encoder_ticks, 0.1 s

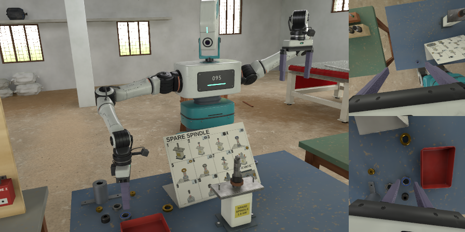R joints 72 78 -91 84 -92 71 -70, 416 -525 74, 0 0 -100, 98 -22 0, 49. L joints 145 58 -104 104 -53 115 -130, 341 300 478, 0 0 -100, 0 -100 0, 128. Torso joints 393. Base. Camera 1352 -633 689, -91 31 -29, 33 94 -4
2864,2932,1016,3009,997,2856,1250,49,3696,2713,863,3230,1442,3352,569,128,393,0,0,2048

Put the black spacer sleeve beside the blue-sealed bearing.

2950,2924,1021,3061,998,2950,1307,49,3695,2714,862,3231,1441,3351,569,128,394,0,0,2048
